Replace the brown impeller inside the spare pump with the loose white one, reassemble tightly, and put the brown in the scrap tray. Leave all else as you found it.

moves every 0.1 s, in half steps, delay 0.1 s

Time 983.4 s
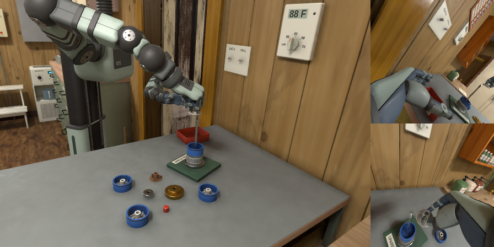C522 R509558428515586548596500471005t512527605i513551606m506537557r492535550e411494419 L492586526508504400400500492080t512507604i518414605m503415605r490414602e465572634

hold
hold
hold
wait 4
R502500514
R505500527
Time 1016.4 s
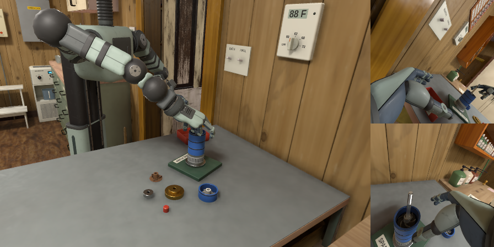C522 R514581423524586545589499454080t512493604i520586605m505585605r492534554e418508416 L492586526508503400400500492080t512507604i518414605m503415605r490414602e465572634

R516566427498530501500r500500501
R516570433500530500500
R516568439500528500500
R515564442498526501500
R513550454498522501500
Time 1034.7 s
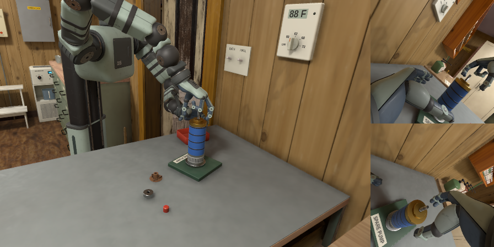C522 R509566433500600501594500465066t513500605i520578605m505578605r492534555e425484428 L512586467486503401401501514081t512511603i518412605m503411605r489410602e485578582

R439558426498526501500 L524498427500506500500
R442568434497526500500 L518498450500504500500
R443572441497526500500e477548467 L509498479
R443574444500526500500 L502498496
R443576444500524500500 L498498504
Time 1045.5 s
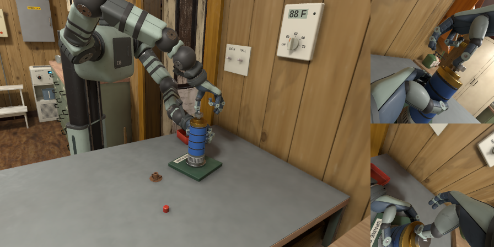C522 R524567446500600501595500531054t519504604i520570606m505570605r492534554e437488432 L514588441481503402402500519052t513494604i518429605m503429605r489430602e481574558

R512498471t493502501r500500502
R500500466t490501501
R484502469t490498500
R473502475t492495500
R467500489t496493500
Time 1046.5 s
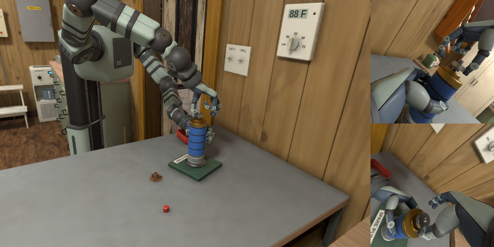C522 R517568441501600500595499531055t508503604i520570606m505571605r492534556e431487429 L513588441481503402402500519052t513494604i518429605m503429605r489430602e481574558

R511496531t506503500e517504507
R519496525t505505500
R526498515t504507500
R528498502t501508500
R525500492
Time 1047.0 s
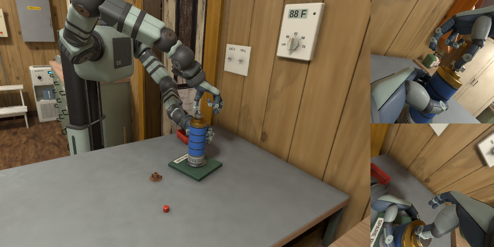C522 R522568446500600500595500531053t517505604i520570606m505571605r492534556e436488432 L513588441481503402402500519052t513494604i518429605m503429605r489430602e481574558

R518498481t497506500
R509498474t495504500
R499500472t494501500
R486500475t494498500
R476500478t495496501
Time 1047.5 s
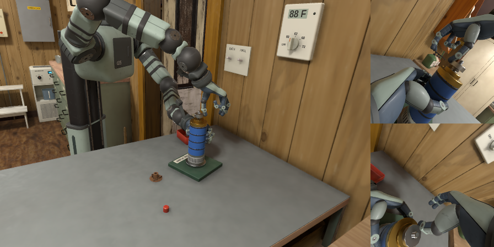C522 R525567440501600500595499531043t513515604i520570606m505571605r492534556e437489431 L513588441481503402402500519052t513494604i518429605m503429605r489430602e481574558

R470500489t497494501
R467502502t499492501
R469500513t502492500
R473500524t504493500
R485498532t506495500
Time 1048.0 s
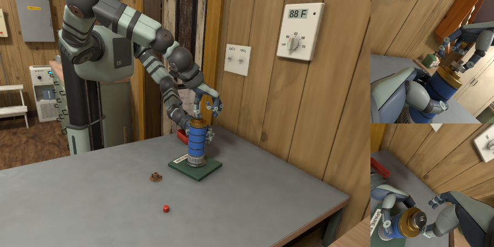C522 R518568440501600500595499531052t507506604i520570606m505571605r492534556e431487429 L513588441481503402402500519052t513494604i518429605m503429605r489430602e481574558

R498498534t507498500
R510498533t507501500
R518498527t505504500
R526500515t503506500
R527498503t501507500
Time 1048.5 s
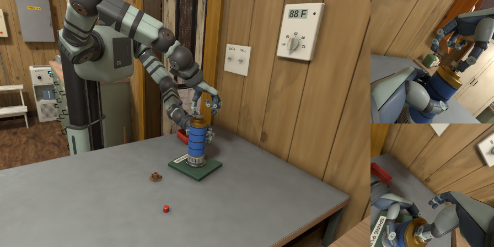C522 R521568446500600500595500531056t517503604i520570606m505571605r492534556e435487431 L513588441481503402402500519052t513494604i518429605m503429605r489430602e481574558

R525498492t498507501
R518498481t497507501
R509500474t495504500
R498500470t494502500 Li499509500r501504499
R485500473t494499500
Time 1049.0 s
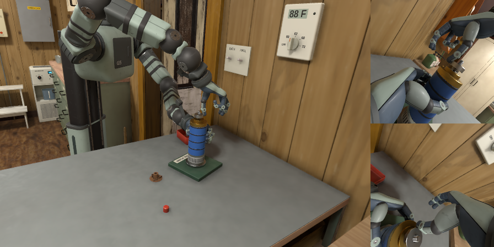C522 R526568441501600500595499531044t516514605i520570606m505571605r492534556e438489432 L513588441481503402402500519052t513494604i517429605m503429605r490431602e481574558

R477500480t494496500
R470500489t496494500
R464502502t498492500
R462500512t501491500e474500485
R462500517t504492500
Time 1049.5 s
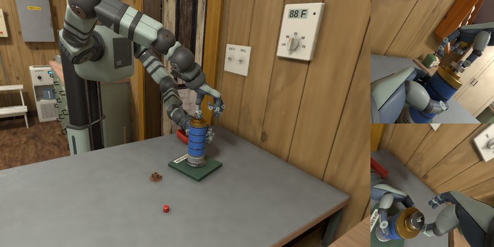C522 R519568439501600500595499531049t507509604i520570606m505571605r492534556e432488429 L513588441481503402402500519052t513494604i517429605m503429605r490431602e481574558

R473498515t506495500
Rt504499500
Rt502502500
Rt500503500
hold
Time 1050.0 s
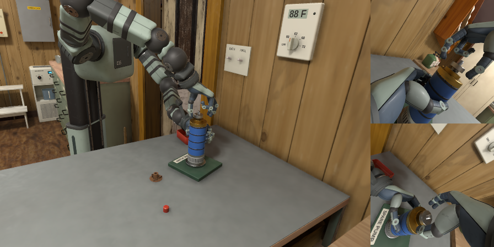C522 R516568440500600500595499531051t513507604i520570606m505571605r492534556e429488428 L513588441481503402402500519052t513494604i517429605m503429605r490431602e481574558

hold
Rt500501500
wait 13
R500498506
R506498516
R515498529
R521500530
R524500524
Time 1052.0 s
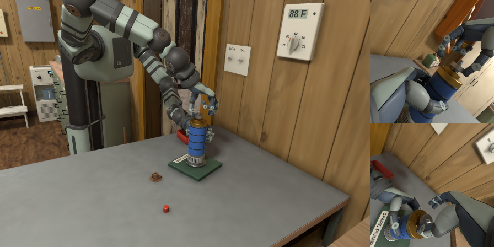C522 R518568444500600500595500531055t513503604i520570606m505571605r492534556e432487430 L513588441482503402402500518052t513494604i517429605m503429605r490430602e481574558

R526498515t500506500
R530498503
R526498491t497508500 Lt501482499r499503500
R521498479t495506500
R509500471t494503500
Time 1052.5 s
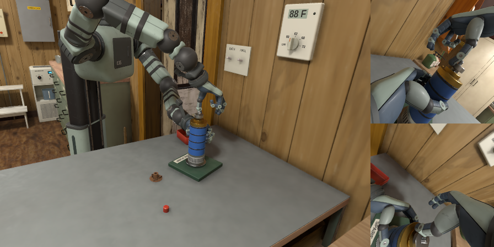C522 R525568444500600500595499531047t516511604i520570606m505571605r492534556e438488432 L514588441481503402402500519052t513493605i517429605m503429605r489430602e481574558

R497500469t494500500
R485500473t495498500
R476500481t497496500
R469498492t499494500
R469498503t501493501
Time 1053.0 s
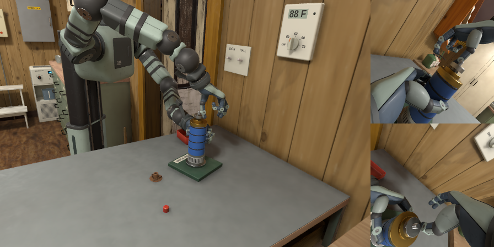C522 R523568438501600500595499531044t509514604i520570606m505571605r492534556e434489430 L513588441481503402402500519052t513494605i517429605m503429605r489430602e481574558

R473498515t502492501
R480498526t504494500
R488498532t505496500
R499498535t507499500
R512498538t506502500
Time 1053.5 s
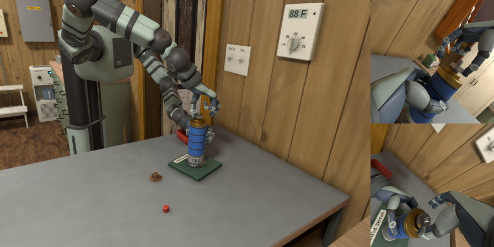C522 R517568442500600500595500531055t509503604i520570606m505571605r492534556e432487430 L513588441481503402402500519052t513494605i517429605m503429605r489430602e481574558

R513498536t505504500
R495498515t502506500
R472500490t499504500
R473498465
R487498458t498501500
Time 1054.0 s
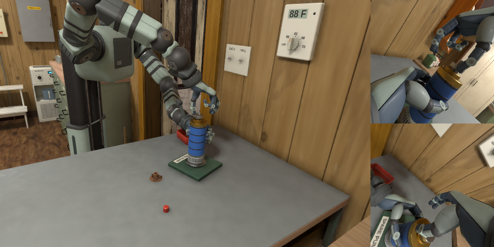C522 R516568445500600500595500531051t514507604i520570606m505571605r492534556e430486429 L513588441481503402402500519052t513494605i517429605m503429605r489430602e481574558

R499498472e498512491
Re502510496
hold
hold
hold
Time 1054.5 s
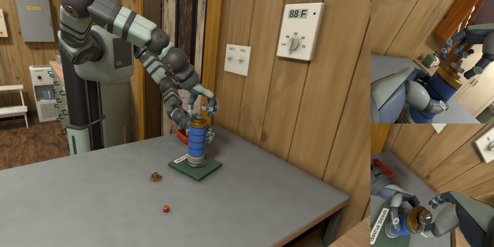C522 R516568440500600500595499531050t513508604i520570606m505571605r492534556e429488428 L513588441481503402402500519052t513494605i517429605m503429605r489430602e481574558

hold
R490498501t500504500i500497499m500497500
R486498499t500508500i500494499m500493500
R489498499t500511500i500491500m500490500
Rt500511500i500490500m500489500
Rt500501500i500498500m500498500 Lt500482498r501503499
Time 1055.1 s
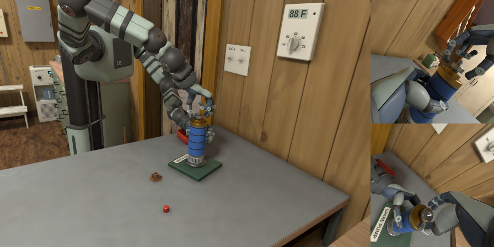C522 R514568439501600500595499531030t513518604i520561605m505560605r492534556e427488427 L513588441481503402402500519052t513494605i517429605m503429605r489430602e481574558

Rt500508498i500496499m500496499r500500499
Rt502519494i499492498m500492497r500500497
Rt503531488i499484496m499485494
Rt504531488i499486496m499487495r500500498
Rt504530487i498485495m500486494r500500498
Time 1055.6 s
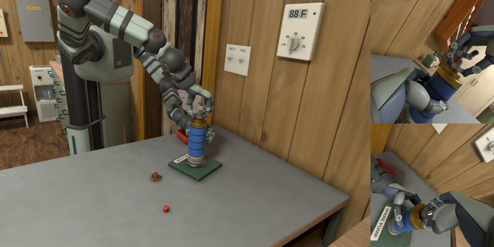C522 R514568439500600500595500531021t512523603i520557604m505556604r492534553e427488427 L513588441481503402402500519052t513493605i517429605m503429605r490430602e481574558

Rt504531487i498485495m500486495r500500498
R498496504500506500500t504530487r500500498
R498496504500538500500t504528488i498486496m499488495r500500498
R498498504500574500500t504526490i498488496m500489495r500500498
R498498504498592501500t504523492i498489497m500490496r500500498
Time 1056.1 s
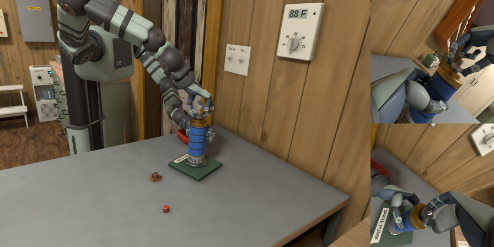C522 R513568439500600501600500505021t512523604i520557605m505556604r492534550e428485429 L513588441481503402402500519052t513493605i517429605m503429605r490430602e481574558

R500498506498594501500t503521493m500491497r500501498
R501498504498594501500t503520493i498490497e564478558
R500498503500596500500t503520494m500492497
R500498503499596498500t503519494i499491498r500501499
R500498503497590500500
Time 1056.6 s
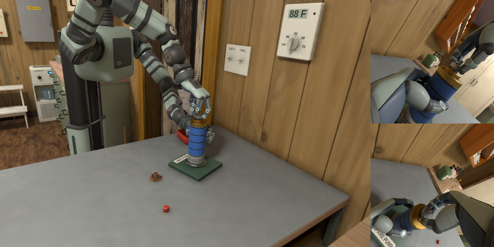C522 R514568439500600500569500427022t512522604i520557605m505556604r492535547e443480444 L513588441481503402402500519052t513493605i517429605m503429605r490430602e481574558

R500498503498558501500
R498498501500524500500t503519494m500493497
Rt504518495i499492498
Rt504517495m499493498
Ri499493498m499494498
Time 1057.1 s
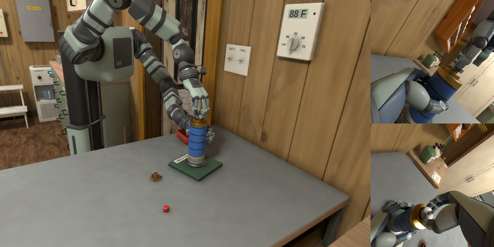C522 R514568439501600500548500412022t513522604i520557605m505556604r492536547e449481451 L514588441481503402402500519052t513493605i517429605m503429605r490430602e481574558

Rt502517495
hold
Rt502518495i498492498m500493498
Rt502514496i499494498m500495498
Rt501505499i500498499m500498499
Rt500499500i501500500m500501500
R500496503i500501500
R498496504500494500500i500501500m500501500
R497498503500462500500t500500499i500501500m500501500
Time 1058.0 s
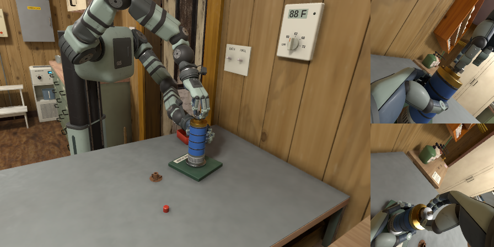C522 R514568439500600500548500412026t513519604i520558605m505557605r492536547e449480450 L514588441481503402402500519052t513493605i517429605m503429605r490430602e481574558

R497500503500426500500t500498500i500503500m500503500
R496500501500408500500t500493500i500507500m500508500r500499502e429508421
R497498503500404500500t500491500i500510500m500512500r500499504
R498498501500404500500i500507500m500508500r500499504
R500498503499404498500t500496500r500499505
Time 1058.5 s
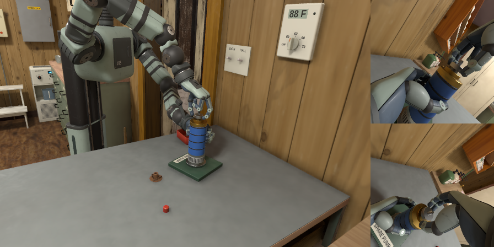C522 R514568439500600500593500464042t513513604i520567605m505567605r492535550e432482433 L513588441482503402402500518052t513493605i517429605m503429605r490430602e481574558

R500498503500404497500r500499505
R500498503502410499500m501500500
R498498501500442500500
hold
hold
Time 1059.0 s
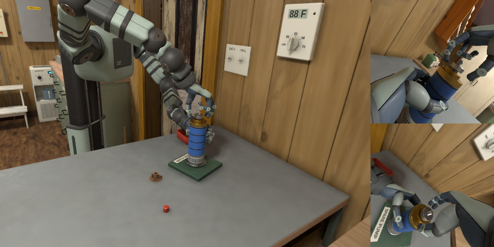C522 R514568439500600500595500532046t512510604i520568605m506569605r492534555e428487427 L513588441481503402402500519052t513493605i517429605m503429605r490430602e481574558

hold
hold
R497496503t500502500i500498500m500499500
R498496504t500506500i500495500m500495500 Li501509500r499503500
Rt500509500i500491500m500492500
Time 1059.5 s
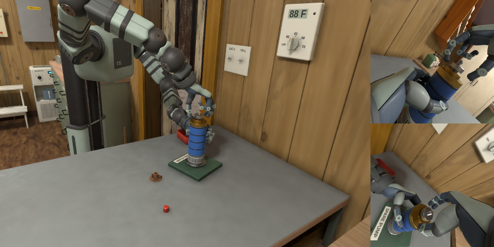C522 R514568439500600500595500531040t512513604i520565605m506566605r492534555e427487427 L513588441481503402402500519052t513493605i518429606m503429605r489430602e481574558

R501500504t500511500i500490500m500490500
R500500503t500502500i500499500m500499500
Rt501512497i499495499m499495498r500500499
Rt502524492i498490497m499490496r500500497
Rt503532487i498485495m499485494
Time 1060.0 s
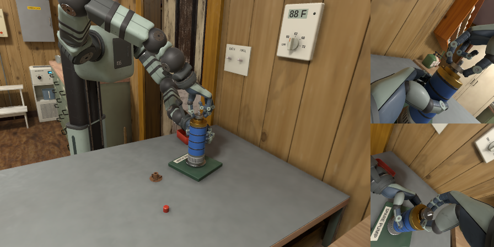C522 R513568439500600500595500531023t513522603i519557604m505557604r492534554e428487428 L513588441482503402402500519052t513493605i518429606m503429605r489430602e481574558

Rt503529488m500488496r500500498
R501498504499506498500t503530487i499485495m500487495r500500498
R501498504499538498500r500500498e501498502
R501498504500574500500i498485496r500500498
R500498503500592500500t503529488i498487497m500487496r500500498
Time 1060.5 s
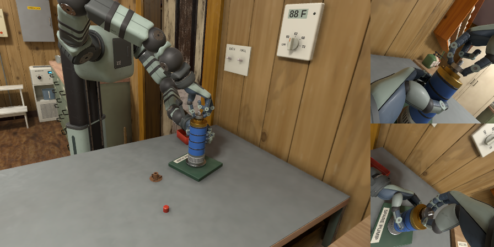C522 R514568440500600500600500505021t512523604i521556604m505557604r492534551e428486428 L513588441482503402402500518052t513493605i518429606m503428605r489430602e481574558

R500498503500596500500
R500498503500596500500t504526490i498488496m499488496r500501498
R498500501498596501500t504523491i498490496m499489496
R498500501498598501500t504520494i498492498m499491497
R498500501497592500500t504518494i498493498m500492497r500501499
